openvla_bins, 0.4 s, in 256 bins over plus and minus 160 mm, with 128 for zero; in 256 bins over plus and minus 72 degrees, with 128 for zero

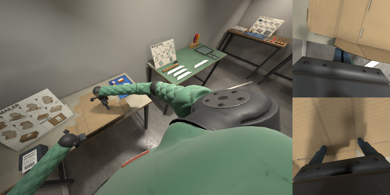R -407 77 993, 0 62 79, -59 -64 50, 99. L -500 334 761, -20 37 91, 81 -46 37, 4. Base. Camera 845, 1 -62 -79

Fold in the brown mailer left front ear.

128 128 128 128 128 128 230 132 85 155 128 128 128 16 128 128 128
